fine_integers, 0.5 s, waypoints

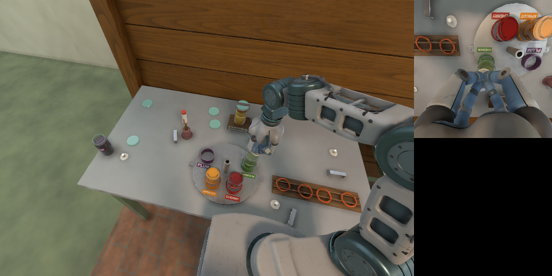R 408 77 169, -1 -1 -100, 70 71 -1, 5, tips 0 -11 158, 13 0 157, 0 14 157, -12 0 157. Base. Camera 11 180 756, 56 13 -82, 23 -97 0
40780,7744,16893,-11913,-29021,155,527,0,-1052,15790,1259,0,15708,0,1375,15711,-1202,0,15698,0,0,0

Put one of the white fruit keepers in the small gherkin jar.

41295,8884,15501,-11918,-29039,70,0,0,-376,15468,656,50,15456,0,562,15312,-537,0,15359,1,0,-8
